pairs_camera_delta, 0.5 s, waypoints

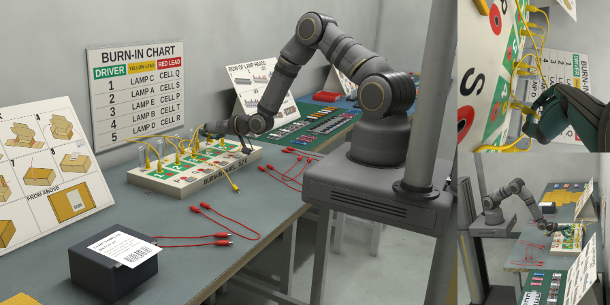R -69 -53 1458, -36 28 89, -92 -26 -29, 1, tips 15 28 90, 16 46 92, 5 38 52. Base. Camera 499, 2 -95 -32

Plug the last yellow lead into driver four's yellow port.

position x=-1 y=+8 z=+4 rotation rx=+2.6 ry=+3.7 rz=-10.8 grip=-1 thumb thumb_x=+1 thumb_y=+14 thumb_z=-7 index index_x=+2 index_y=-12 index_z=-8 middle middle_x=+0 middle_y=+0 middle_z=+0 | base forward=+0 left=+0 turn_left=+0.0
